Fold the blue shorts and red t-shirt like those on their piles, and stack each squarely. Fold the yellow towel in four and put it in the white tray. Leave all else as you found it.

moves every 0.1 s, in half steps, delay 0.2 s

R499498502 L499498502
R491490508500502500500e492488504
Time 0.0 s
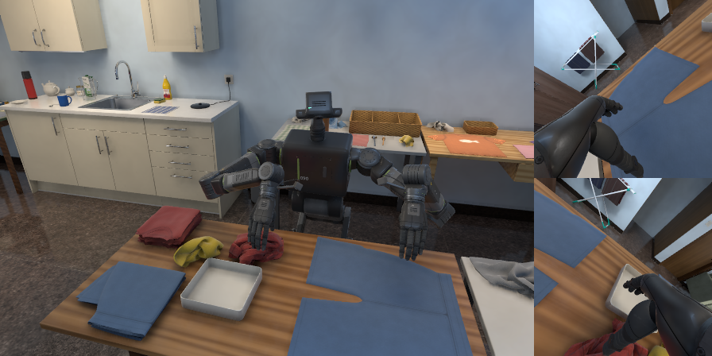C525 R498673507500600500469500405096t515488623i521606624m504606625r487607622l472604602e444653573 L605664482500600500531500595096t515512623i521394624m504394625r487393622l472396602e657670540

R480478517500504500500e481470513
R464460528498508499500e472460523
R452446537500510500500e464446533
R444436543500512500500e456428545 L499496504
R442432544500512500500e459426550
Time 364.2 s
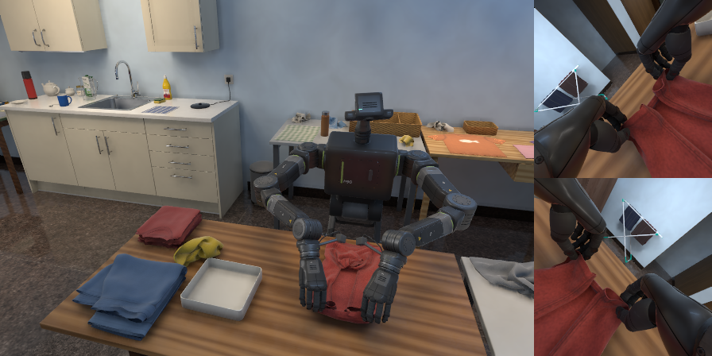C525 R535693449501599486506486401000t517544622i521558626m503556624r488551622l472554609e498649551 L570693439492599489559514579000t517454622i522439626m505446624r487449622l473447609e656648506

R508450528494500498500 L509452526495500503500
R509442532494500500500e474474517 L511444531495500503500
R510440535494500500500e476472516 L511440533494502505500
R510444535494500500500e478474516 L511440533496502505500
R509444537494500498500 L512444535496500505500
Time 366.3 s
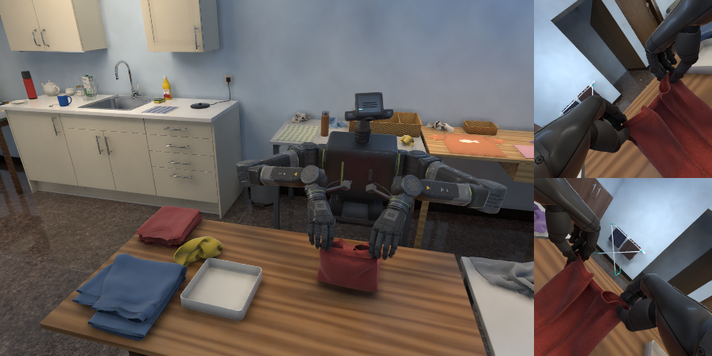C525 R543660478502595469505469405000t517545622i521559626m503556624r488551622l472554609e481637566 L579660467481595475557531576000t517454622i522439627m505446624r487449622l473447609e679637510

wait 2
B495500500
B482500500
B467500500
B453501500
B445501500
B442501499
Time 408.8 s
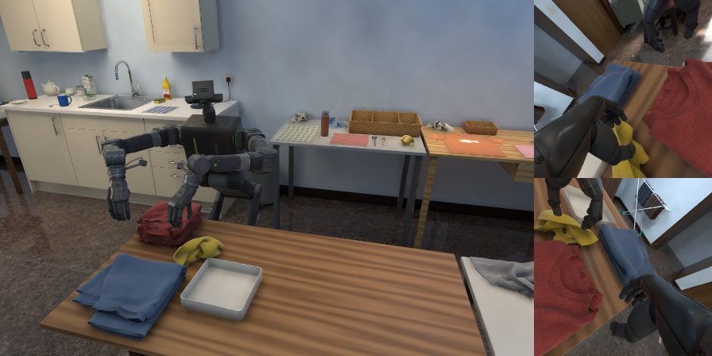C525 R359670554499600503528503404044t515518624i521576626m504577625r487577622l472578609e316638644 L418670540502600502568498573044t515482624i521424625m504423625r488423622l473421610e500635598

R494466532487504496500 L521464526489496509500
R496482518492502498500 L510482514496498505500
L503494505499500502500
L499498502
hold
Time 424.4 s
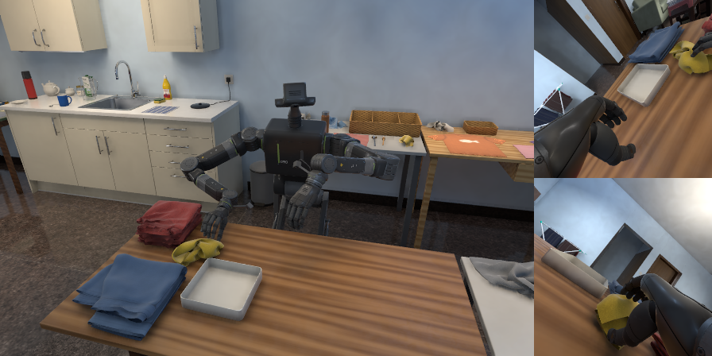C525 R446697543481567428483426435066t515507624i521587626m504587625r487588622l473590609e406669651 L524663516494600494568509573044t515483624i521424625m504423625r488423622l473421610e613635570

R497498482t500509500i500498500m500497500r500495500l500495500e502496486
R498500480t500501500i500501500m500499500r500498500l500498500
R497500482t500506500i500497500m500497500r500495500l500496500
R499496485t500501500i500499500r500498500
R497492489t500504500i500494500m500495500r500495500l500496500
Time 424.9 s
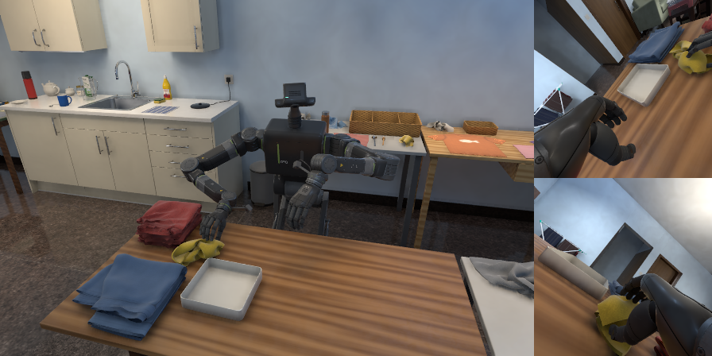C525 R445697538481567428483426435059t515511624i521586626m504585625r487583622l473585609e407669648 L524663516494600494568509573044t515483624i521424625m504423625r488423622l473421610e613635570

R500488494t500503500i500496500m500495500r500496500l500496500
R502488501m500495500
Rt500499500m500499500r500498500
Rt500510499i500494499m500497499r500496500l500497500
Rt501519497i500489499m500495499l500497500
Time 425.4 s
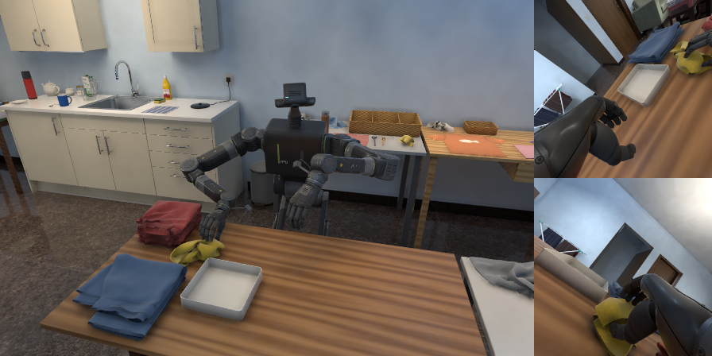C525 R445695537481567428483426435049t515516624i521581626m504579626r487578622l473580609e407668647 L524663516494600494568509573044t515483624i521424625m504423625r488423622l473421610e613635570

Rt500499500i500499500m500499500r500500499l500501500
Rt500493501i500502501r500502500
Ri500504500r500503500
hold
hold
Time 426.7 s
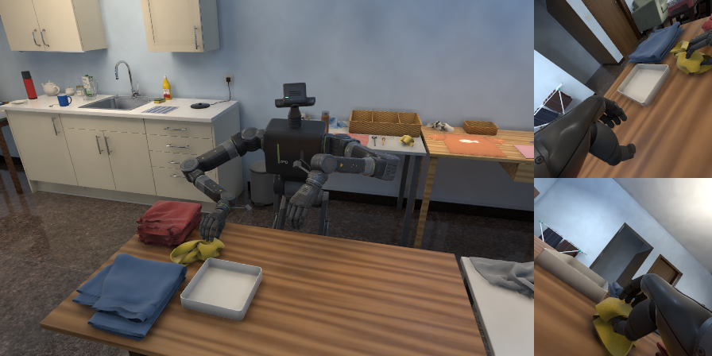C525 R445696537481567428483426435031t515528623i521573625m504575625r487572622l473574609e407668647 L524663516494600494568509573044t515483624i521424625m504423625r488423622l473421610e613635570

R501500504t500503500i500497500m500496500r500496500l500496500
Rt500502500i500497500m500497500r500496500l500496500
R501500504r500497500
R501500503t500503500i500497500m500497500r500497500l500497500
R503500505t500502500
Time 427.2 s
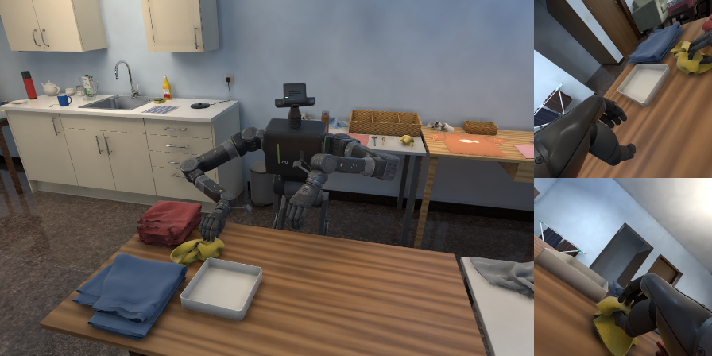C525 R445696537481567428483426435017t516536622i521566624m504569624r487567622l472569609e407669647 L524663516494600494568509573044t515483624i521424625m504423625r488423622l473421610e613635570

R503500505t500505499i500496500m500497500r500498500l500498500
R501500504t500508498i500495499m500496500r500497500l500497500
R501500503t501511496i500493498m500495499
R501500503i500494498m500495499r500497500l500497500
R501500503t501510496i499493498m500495499r500497500l500497500
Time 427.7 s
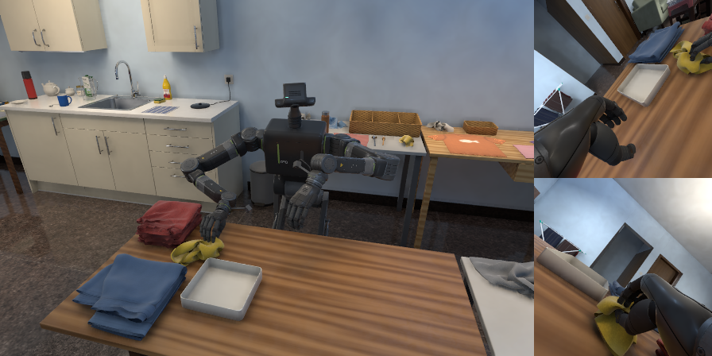C525 R445697538481567428483426435005t516542621i521561624m504564624r487563622l472565609e407669648 L524663516494600494568509573044t515483624i521424625m504423625r488423622l473421610e613635570

R501500504
R501500504t501512495i499492497m500497499r500498500
R503500505t501513494i500490497m500497499r500498500l500498500
hold
hold
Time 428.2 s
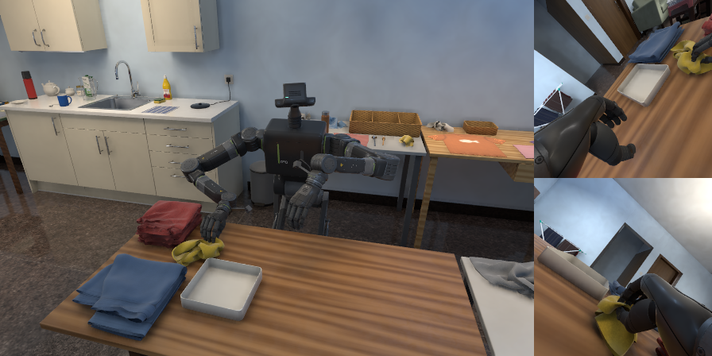C525 R445697538481567428483426435000t516544621i520560624m504559623r487559622l472561609e407669648 L524663516494600494568509573044t515483624i521424625m504423625r488423622l473421610e613635570

Rm500497499r500499500
Rt501513494i500489497l500499500
hold
Rt501514494m501497499
Ri499489496m501496499r500499500l500499500
hold
Rt501515494i499488496
hold
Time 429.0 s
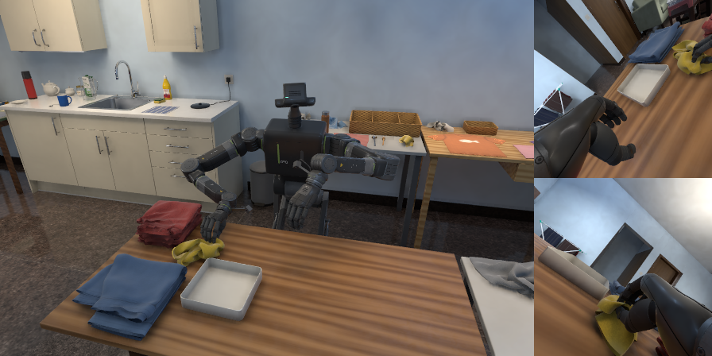C525 R445697538481567428483426435000t517545621i521560625m504558624r488556622l472558609e407669648 L524663516494600494568509573044t515483624i521424625m504423625r488423622l473421610e613635570

Rr500499500l500499500
Rt501515493i499487495m500495498
hold
Rr500499500l501499500
hold
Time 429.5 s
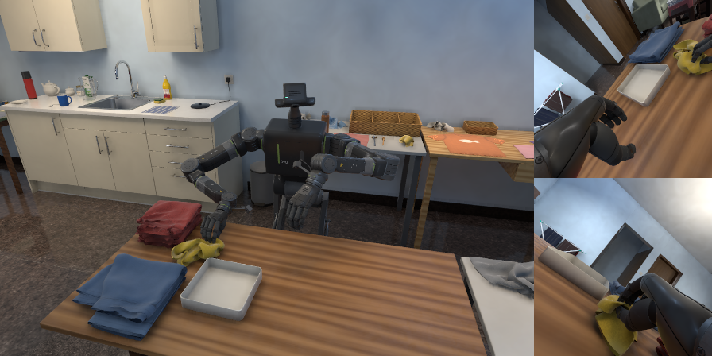C525 R445697538481567428483426435000t517545621i522560625m504558624r488555622l472557609e407669648 L524663516494600494568509573044t515483624i521424625m504423625r488423622l473421610e613635570

hold
hold
hold
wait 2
R499488502
R501478503
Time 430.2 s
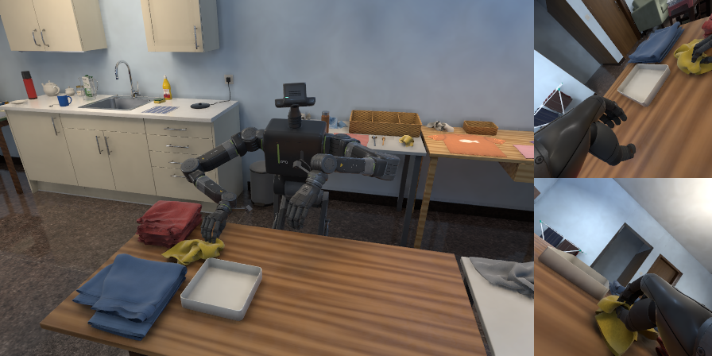C525 R445697538481567428483426435000t517545621i522560625m504558624r488554622l473557609e407669648 L524663516494600494568509573044t515483624i521424625m504423625r488423622l473421610e613635570

R501462503
R502454501e493476496
R502448501e491472495
R502450501
R501458503
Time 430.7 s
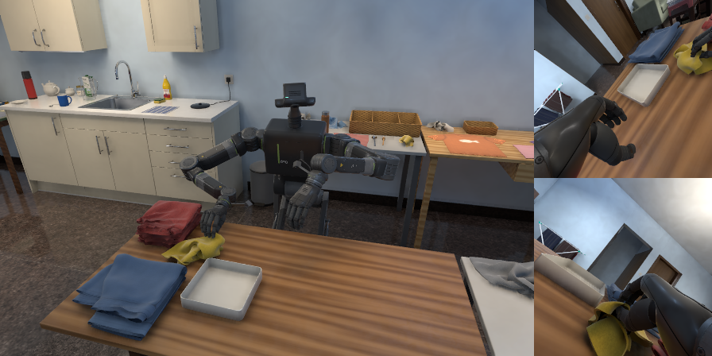C525 R445689538481567428483426435000t517545621i522560625m504558624r488554622l473557609e406665648 L524663516494600494568509573044t515483624i521424625m504423625r488423622l473421610e613635570

R499466502
R499480502
hold
hold
hold
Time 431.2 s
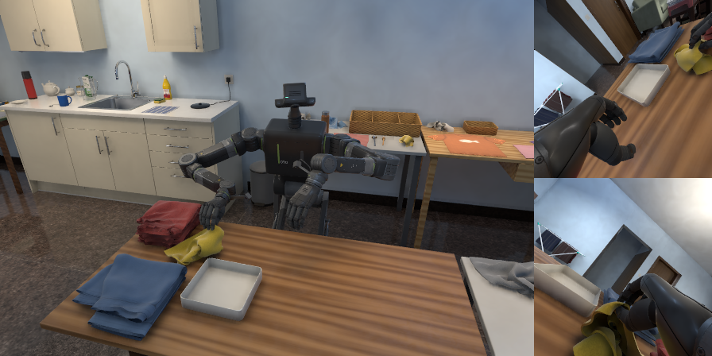C525 R445682538481567428483426435000t517545621i522560625m504558624r488554622l473557609e405663647 L524663516494600494568509573044t515483624i521424625m504423625r488423622l473421610e613635570

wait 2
R502484501
R501466498497500501500
R501444496
R500432494496500501500e497470491
R502424492t501515493
R501422492496500501500
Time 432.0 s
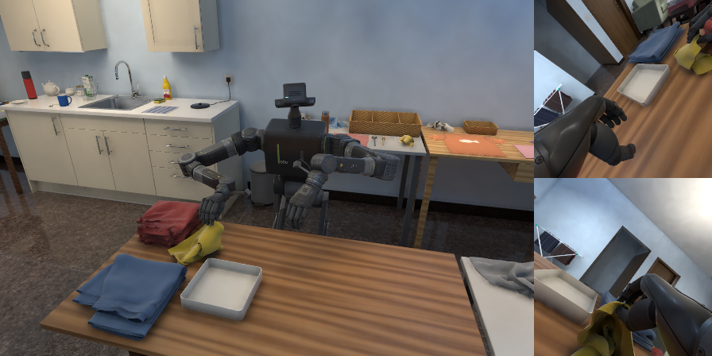C525 R445673537480566427483425436000t517545621i522560625m504558624r488554622l473557609e404659646 L524663516494600494568509573044t515483624i521424625m504423625r488423622l473421610e613635570

R502424494
R500424494496500501500
R502422494e500466487
R502422492495500503500e500464485
R502424494
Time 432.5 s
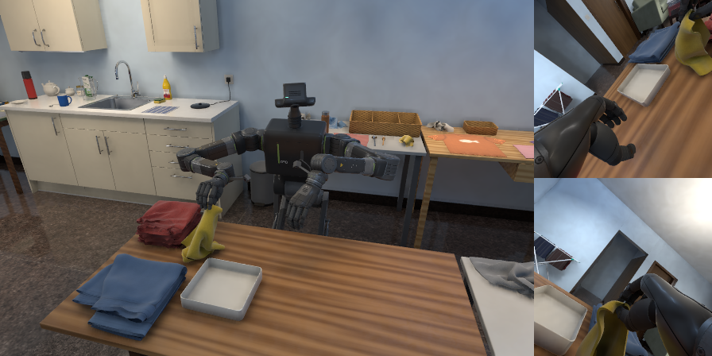C525 R445655535480564425483423439000t517545621i522560625m504558624r488554622l473557609e404652644 L524663516494600494568509573044t515483624i521424625m504423625r488423622l473421610e613635570

R504424495496498501500
R506422495496496501500
R509424497493494502500
R511424497493494502500e502468492
R513426500494492500500
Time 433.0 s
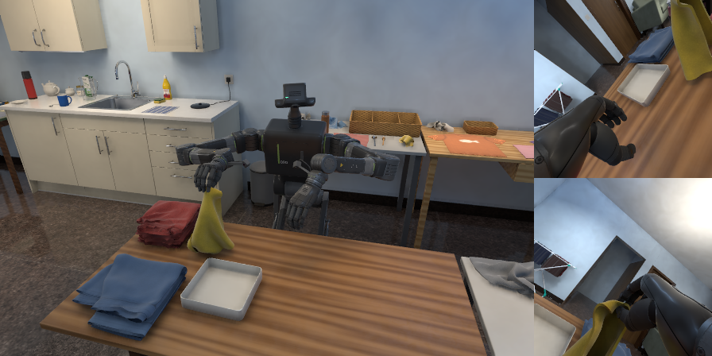C525 R446636533481560422486420441000t517545621i522560625m504558624r488554622l473557609e405644641 L524663516494600494568509573044t515483624i521424625m504423625r488423622l473421610e613635570

R513424500494492500500
R513424500494492500500
R513424500493492502500
R513424500493492502500
R515426500493492502500e507468492
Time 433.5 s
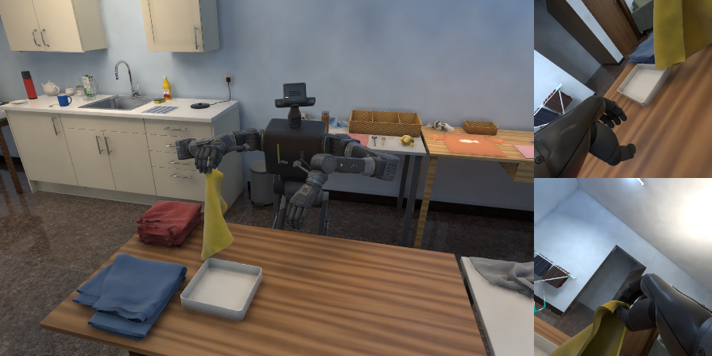C525 R449618532486556418490417445000t517545621i522560625m504558624r488554622l473557609e406637639 L524663516494600494568509573044t515483624i521424625m504423625r488423622l473421610e613635570

R515424500494492500500e509464490
R513424500494492500500e509468490
R513426500493492502500e512470487
R510438501493494502500e509474492
R508454501496496501500t501515493e509482490
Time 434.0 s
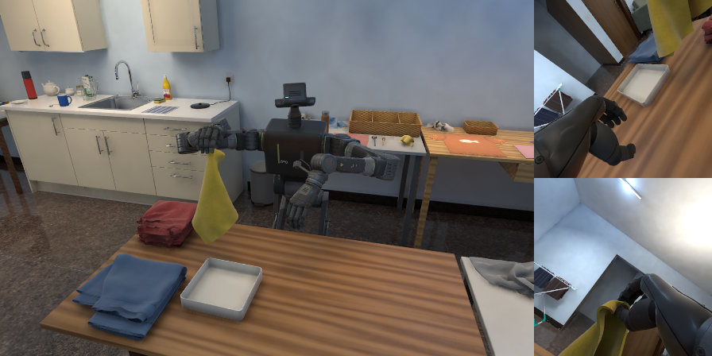C525 R452599531491552415495414449000t517545621i522560625m504558624r488554622l473557609e408629637 L524663516494600494568509573044t515483624i521424625m504423625r488423622l473421610e613635570

R504474501e503492497
R503488503
hold
hold
hold
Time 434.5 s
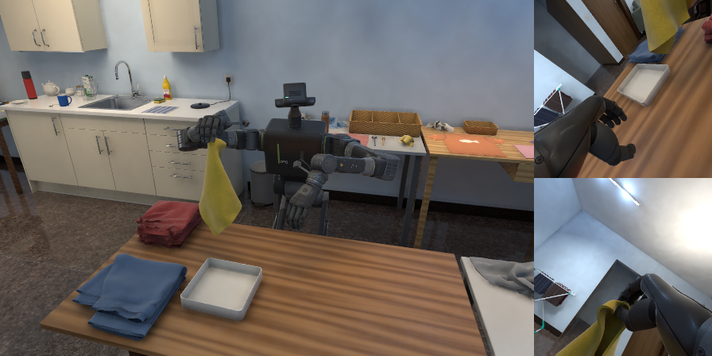C525 R454593531493550414496413450000t517545621i522560625m504558624r488554622l473557609e409626636 L524663516494600494568509573044t515483624i521424625m504423625r488423622l473421610e613635570

hold
hold
hold
hold
hold
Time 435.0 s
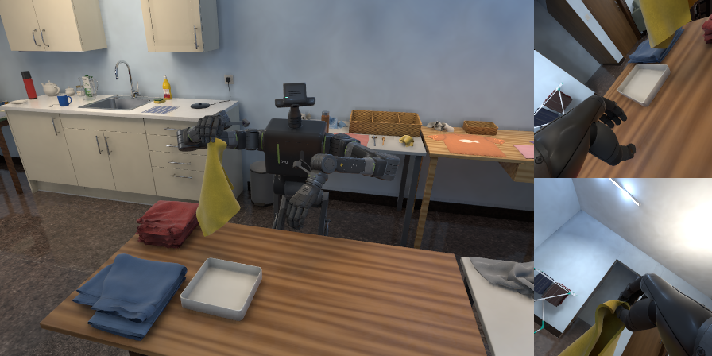C525 R453594531493550414496413450000t517545621i522560625m504558624r488554622l473557609e409626636 L524663516494600494568509573044t515483624i521424625m504423625r488423622l473421610e613635570

hold
hold
hold
hold
hold
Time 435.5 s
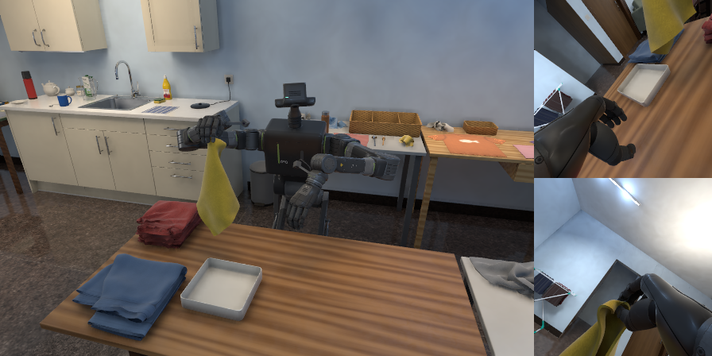C525 R453594531493550414496413450000t517545621i522560625m504558624r488554622l473557609e409626636 L524663516494600494568509573044t515483624i521424625m504423625r488423622l473421610e613635570

hold
hold
hold
hold
hold
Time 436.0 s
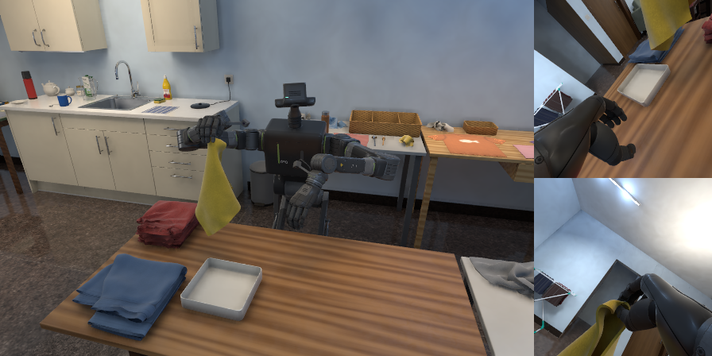C525 R453594531493550414496413450000t517545621i522560625m504558624r488554622l473557609e409626636 L524663516494600494568509573044t515483624i521424625m504423625r488423622l473421610e613635570

hold
hold
hold
hold
hold
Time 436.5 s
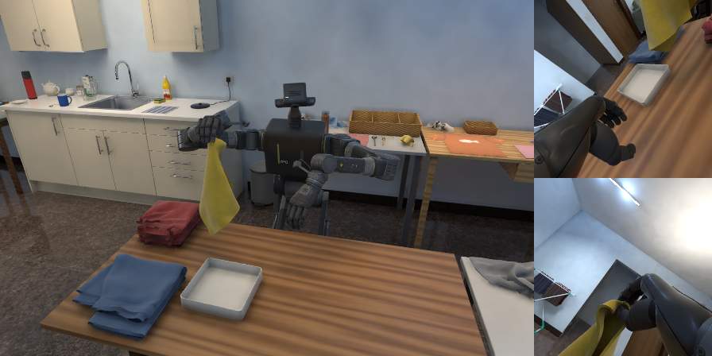C525 R453594531493550414496413450000t517545621i522560625m504558624r488554622l473557609e409626636 L524663516494600494568509573044t515483624i521424625m504423625r488423622l473421610e613635570

hold
hold
B500501500
B500507500
B500517500
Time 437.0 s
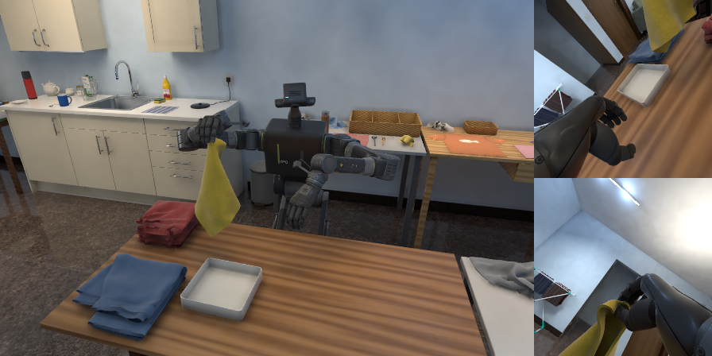C525 R453594531493550414496413450000t517545621i522560625m504558624r488554622l473557609e409626636 L524663516494600494568509573044t515483624i521424625m504423625r488423622l473421610e614635570

B499529501
B499540502
B499549502
B499557502
L499498502 B499562502
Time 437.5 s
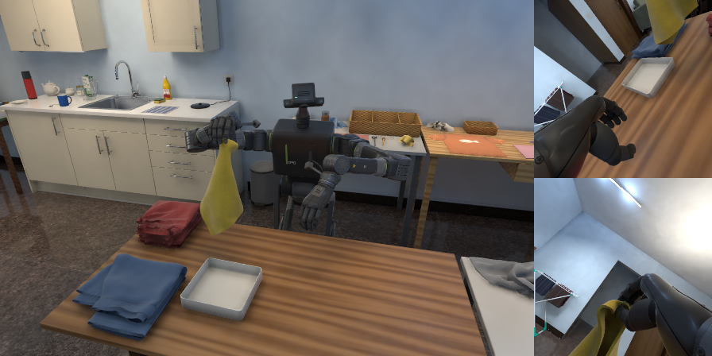C525 R470593527493550414496413450000t517545621i522560625m504558624r488554622l473557609e425626631 L541663512494600494568509573044t515483624i521424625m504423625r488423622l473421610e630635566

R499498502 B499565502
B498567502
B498565502
B499563502
B499557502
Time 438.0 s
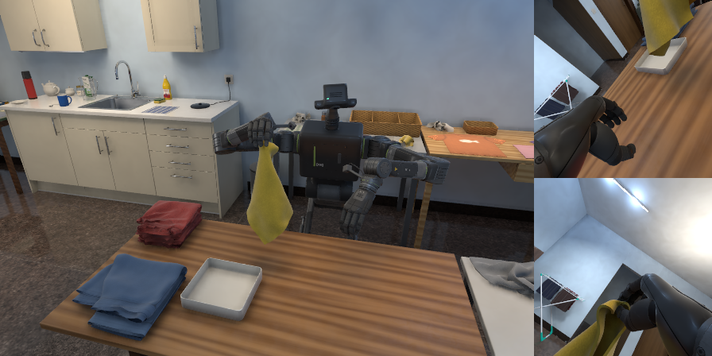C525 R504594518494550414496414450000t517545621i522560625m504558624r488554622l473557609e458626622 L575663504494600494567509574044t515483624i521424625m504423625r488423622l473421610e664635558

B499549501
B499541501
B499531501
B499519501
hold
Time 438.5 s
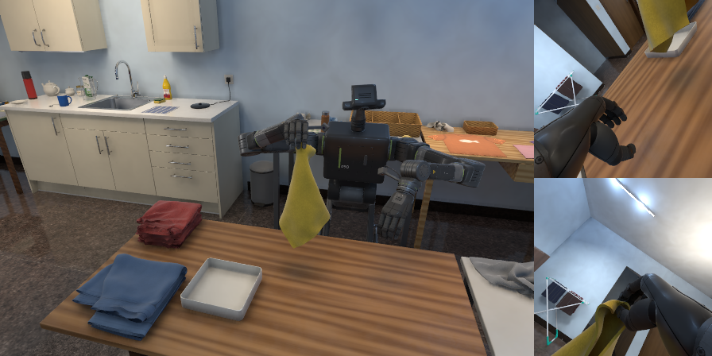C525 R529593511494550414497414450000t517545621i522560625m504558624r488554622l473557609e482626616 L600663498494600494567509574044t515483624i521424625m504423625r488423622l473421610e688635553

hold
hold
hold
hold
hold
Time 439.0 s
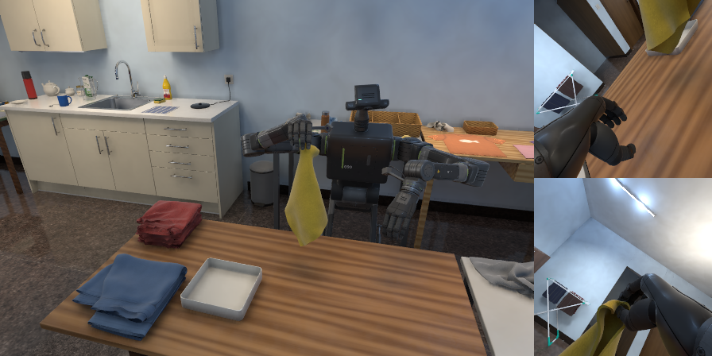C525 R530594511494550414496413450000t517545621i522560625m504558624r488554622l473557609e484626615 L601663498494600494567509574044t515483624i521424625m504423625r488423622l473421610e689635553

hold
hold
hold
hold
hold
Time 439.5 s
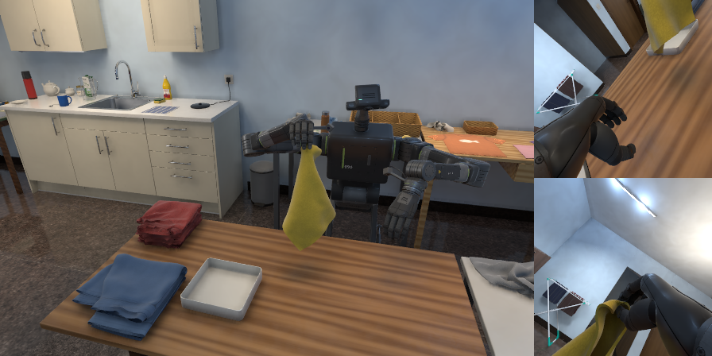C525 R530594511494550414497413450000t517545621i522560625m504558624r488554622l473557609e484626615 L602663497494600494567509574044t515483624i521424625m504423625r488423622l473421610e690635553

hold
hold
hold
L498494508494502505500
L493490515490502512500
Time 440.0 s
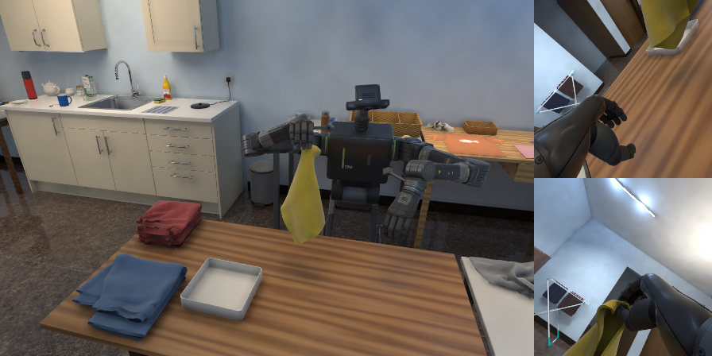C525 R530594511494550414497413450000t517545621i522560625m504558624r488554622l473557609e484626615 L602663497494600494567509574044t515483624i521424625m504423625r488423622l473421610e690635553

L489484522484504518500
L485482529478506522500
L482480530476508524500
L481480532475508526500
L481480532475508526500
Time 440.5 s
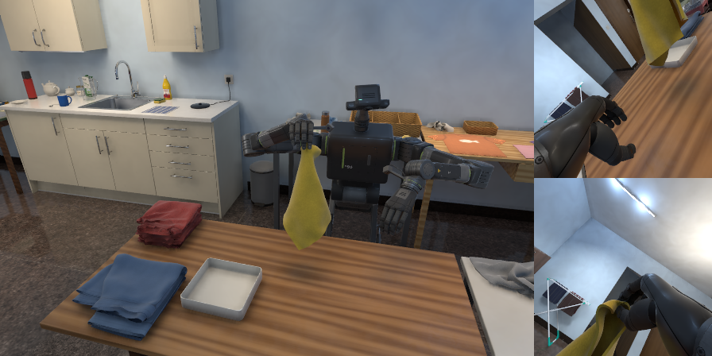C525 R531593511494550414497413450000t517545621i522560625m504558624r488554622l473557609e484626615 L598660502479596480567529568044t515483624i521424625m504423625r488423622l473421610e696638555

L481482532475508526500
L482482530475508526500
L482482530478506524500
L486486525481506519500
L488488519485504514500
